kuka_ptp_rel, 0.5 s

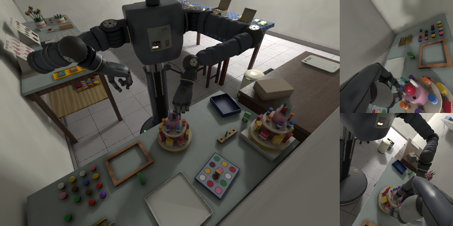R joints 75 72 -56 115 125 -88 -52, 380 -250 354, 0 0 -100, -18 98 0, 7, tips 15 31 125, 15 62 126, 6 44 74, -9 40 66, -21 39 60. L joints 87 26 -98 115 48 -56 63, 477 -52 218, 5 -8 -100, -75 65 -9, 0, tips 15 -36 125, 16 -59 126, 7 -43 69, -10 -41 61, -22 -40 55. Torso joints 761. Base. Camera 936 -235 740, -66 21 -73, 35 94 -5

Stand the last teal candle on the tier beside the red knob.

R: PTP_REL {A1 0.26, A2 -0.06, A3 0.13, A4 -0.08, A5 0.19, A6 -0.25, A7 0.19}
R: GRIP(6.7)
L: PTP_REL {A1 4.13, A2 0.52, A3 0.31, A4 0.60, A5 4.74, A6 0.08, A7 -1.34}
L: GRIP(6.9)
L: SET_thumb({thumb_x -0.1, thumb_y 2.8, thumb_z 0.0})
L: SET_index({index_x -0.4, index_y -3.0, index_z -0.1})
L: SET_middle({middle_x 0.1, middle_y 0.0, middle_z 3.1})
L: SET_ring({ring_x 0.0, ring_y 0.6, ring_z 2.7})
L: SET_little({little_x 0.3, little_y 0.5, little_z 2.5})
SET_torso({t1 -2.2})
